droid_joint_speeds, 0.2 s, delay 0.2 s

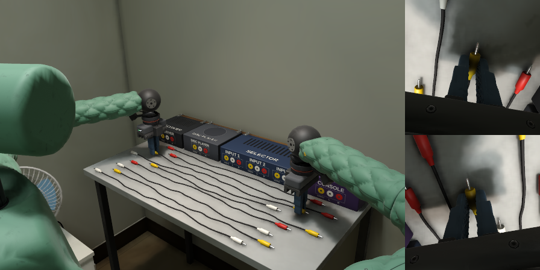R joints 91 26 -92 97 -90 88 -27, 785 10 801, 0 0 -100, -99 -13 0, 11. L joints 73 79 -72 100 87 -92 119, 693 632 801, 0 1 -100, 99 15 0, 11. Torso joints 474. Base. Camera 17 -521 1431, 57 72 -40, 77 -64 -5

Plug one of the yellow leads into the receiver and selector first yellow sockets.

[0.10, -0.21, 0.09, -0.19, 0.10, 0.13, -0.65, 1.00, 0.12, -0.07, 0.11, -0.13, 0.03, -0.21, -0.71, 1.00, 0.000, 0.000, 0.000, 0.00]
